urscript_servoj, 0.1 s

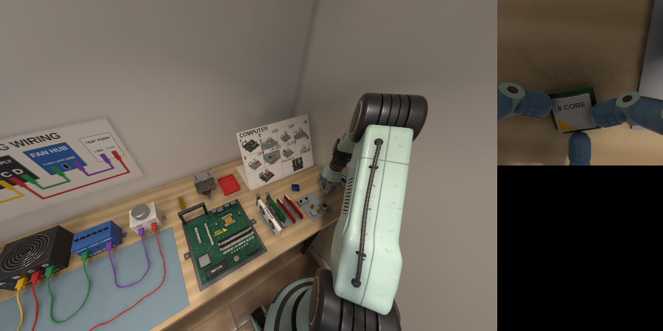R joints 50 41 97 5 38 -116, 312 -417 25, -3 -2 -100, 47 88 -3, 30, tips 0 -33 134, 16 9 132, -16 9 133. Torso joints 292. Base. Camera 43 172 697, 63 -33 -70, -47 -88 0
servoj([0.8807, 0.7135, 1.6900, 0.0844, 0.6699, -2.0205])
rq_move(201)
set_thumb([0.000, -0.033, 0.134])
set_index([0.016, 0.009, 0.132])
set_middle([-0.016, 0.009, 0.133])
set_torso([0.292])
set_base([0.000, 0.000, 0.0000])

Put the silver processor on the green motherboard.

servoj([0.8762, 0.7078, 1.6977, 0.0841, 0.6684, -1.9943])
rq_move(228)
set_thumb([0.000, -0.029, 0.132])
set_index([0.013, 0.007, 0.131])
set_middle([-0.012, 0.006, 0.130])
